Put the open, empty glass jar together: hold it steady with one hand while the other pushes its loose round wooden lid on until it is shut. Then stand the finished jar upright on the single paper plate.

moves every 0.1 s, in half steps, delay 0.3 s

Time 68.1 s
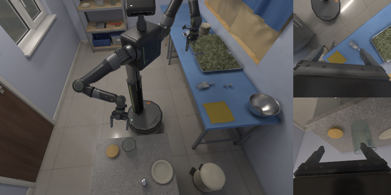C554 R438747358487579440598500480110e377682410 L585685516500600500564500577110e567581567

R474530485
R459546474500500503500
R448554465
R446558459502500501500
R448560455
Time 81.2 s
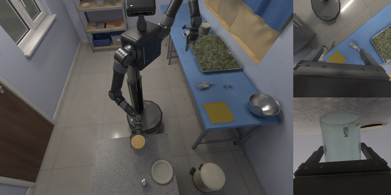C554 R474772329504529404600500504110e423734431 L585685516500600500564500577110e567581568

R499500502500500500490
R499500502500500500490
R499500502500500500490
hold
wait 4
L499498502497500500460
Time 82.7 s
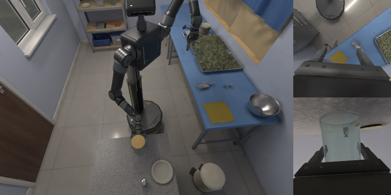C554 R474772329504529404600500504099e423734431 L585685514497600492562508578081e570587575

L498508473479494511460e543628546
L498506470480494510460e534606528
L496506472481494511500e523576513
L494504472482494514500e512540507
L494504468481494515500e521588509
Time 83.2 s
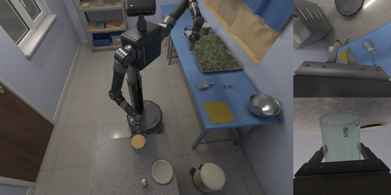C554 R474772329504529404600500504099e423734431 L586687508486594468555534577020e583621596

L493506460481494515500
L496508449479494517500
L496508439479492521500
L491506430479492524500
R496496499 L485504421479492527500
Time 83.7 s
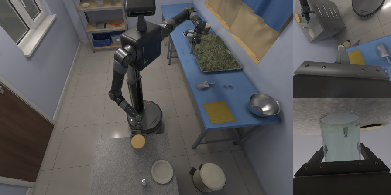C554 R474772329504529405600500504099e423734431 L586688498476584451544554571000e590648598

R498490499 L484502412482492529500
R505476504500498500500 L482502405486492532500
R515462509498494499500 L480500401489494534500
R535454520498488499500 L478500400495494536500
R555454530498482499500 L475500398500496536500
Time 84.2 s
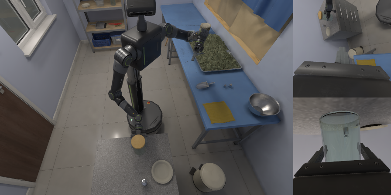C554 R475771329504530405600500504099e422734431 L584690476462565434522576562000e596693575

R568456537498478499500 L471502397506498535500
R572458540497476500500 L470504398512500534500
R574460542498476499500 L468506400516500532500
R574460542500476500500 L464506402520502530500
R576458543498474499500 L461508402525504527500
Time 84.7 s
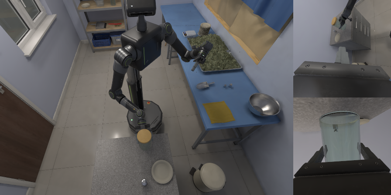C554 R488760336518530406598500519099e422735435 L578691447444548432492578562000e587718531

R576458543498474499500 L460508404527504524500
R576460543498474499500 L458510407529504522500
R576460543498476499500 L457512409531504519500
R577458544498476499500 L455512410532502514500
R576458546500474500500 L454512412534500511500
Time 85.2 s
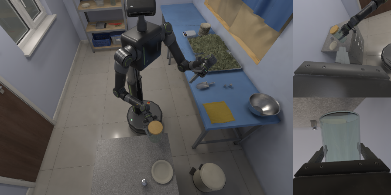C554 R508750348539530413591500541099e429738442 L568694418429545445476558578000e574717496

R576460546500474500500 L450512414535500507500
R576460546500474497500 L450512414535498504500
R574458544500476497500 L449510415534494498500
R572460545500476500500 L449510418533490493500
R559466538498480499500 L454510429530486488500
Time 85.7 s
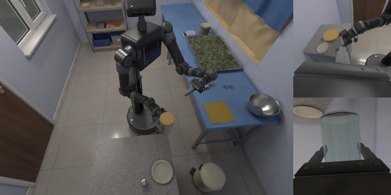C554 R529740359558530424579501561099e441740447 L555698392422551463473526593000e565703472

R544474528500484497500 L461508442524486485500
R524484518 L475504463514490488500
R508492509 L491500483506492492500
L502498497
hold
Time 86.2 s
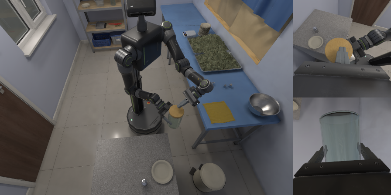C554 R544732368571529436567500574099e453741450 L541701372428565474467500594000e558681456

hold
hold
hold
L498498506
R499496504 L497496508
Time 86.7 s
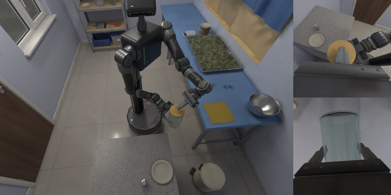C554 R545732368571530436567500574099e454741450 L541701370431567473464500593000e557677454

R500496507 L497496510
L497496510
R501496506
hold
hold
hold
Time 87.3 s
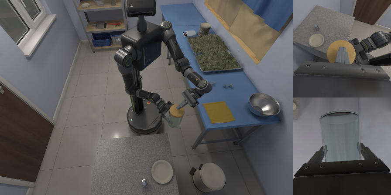C554 R545732369571530436567500574099e454741451 L541701371431567473464500593000e557678455

L498500506
L498504506
L498508506
L498508506
L497506508
L498506506
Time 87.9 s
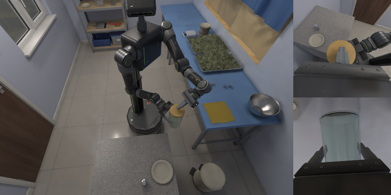C554 R545732369571530436567500574099e455741451 L541702370431567473464500593000e557678455

L500506507
L500506507
L498508506
L498508506
L500510507
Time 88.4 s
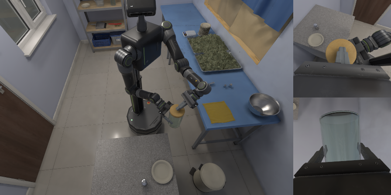C554 R545732369571530436567500574099e455741451 L541704371431567473464500593000e557679455

L500512507
L500514507
L498516509
L498518509
R499496504498500499500 L498496506500500500500
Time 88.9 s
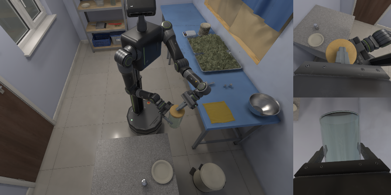C554 R545733369571531436567500574099e454741451 L541706370430567473464500593000e557680455

L500494507501500498500
L497500508
hold
hold
hold
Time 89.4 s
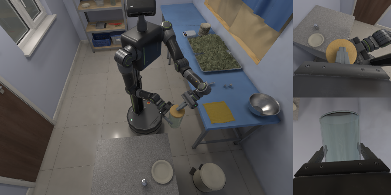C554 R545733369571530436567500574099e455741451 L541705370430566473464500593000e557680455

hold
R499496504 L498500506
R499496504500500500500
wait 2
L500494507
L501488508
L507472510
R497498500 L517456513
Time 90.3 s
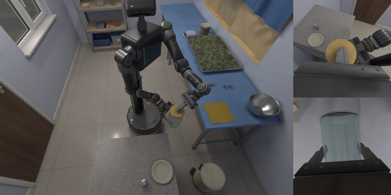C554 R545734369571531436567500574099e454741451 L541706370431567473464500593000e556680455

R493496490500504500500 L531448519
R488496473500508500500 L541446522500500500540
R480496447498514499500 L547456524500500500540
R472498425497520500500 L550470523500500500540
R466496413499522502500 L544484521502500501540
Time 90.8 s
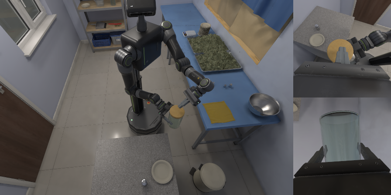C554 R544733367570531436568499573099e454741449 L545698372431567473464501593000e560678455

R464496409500524500500 L537494521500500500540
R462500408498526499500 L523498515500500500540
R462506408497526500500 L510498513500500500540
R463518411497524500500 L504496511500500500540
R463530411498524499500 L501498508500500500539
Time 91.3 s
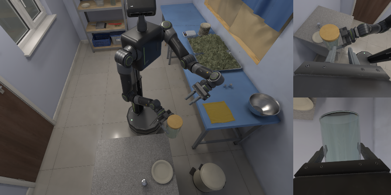C554 R537734346558531424580499560099e449739430 L558691377431567473464500593042e568674458

R462538408500524500500
R462542408499524502500
R461544410499526502500
R461546412500526500500
R463544416500524500500
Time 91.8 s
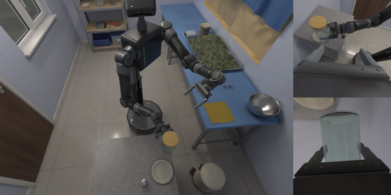C554 R528741319539530413591499540099e449734413 L560691378431567473463500593110e569674458

R466544423499522502500
R474542445499516502500
R483544467500510500500
R491540488
R496532502
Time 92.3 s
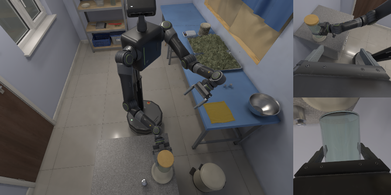C554 R518754294518529406598500519099e458727399 L560691378431567473463500593110e569674458

R498520506
R498508506
hold
hold
hold
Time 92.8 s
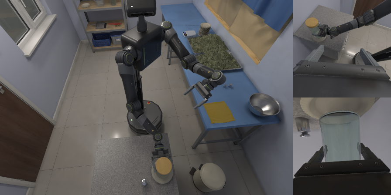C554 R516765289514529405599500514099e465724396 L560691378431567473463500593110e569674458

hold
hold
R500490507 L498498509
R500488507
hold
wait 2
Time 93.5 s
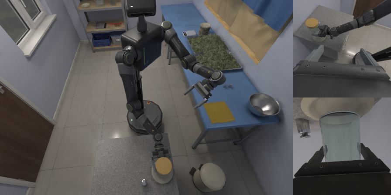C554 R516765289514530405599500514099e465724396 L560691378431567473464500593110e569674458

R498496503
R496500505
R498506506
R499514504
R499516504
R498516506
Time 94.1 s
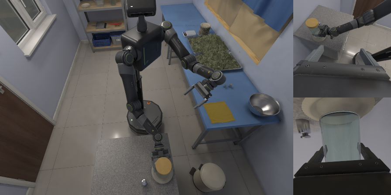C554 R516766289514529405599500514099e465724396 L560691378431567473464500593110e569674458

R500510507
R501500506
R500498507
L498498506
R498498506
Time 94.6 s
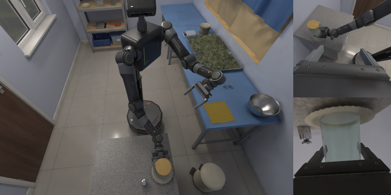C554 R516771289514529405599500514099e468723395 L560691378431567473464500593110e569674458

hold
R499494504
hold
hold
hold
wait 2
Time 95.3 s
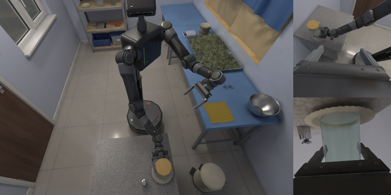C554 R516771289514529405599500514099e469723395 L560691378431567473464500593110e569674458

hold
hold
R498492506500500500511
R499494504
R499494504
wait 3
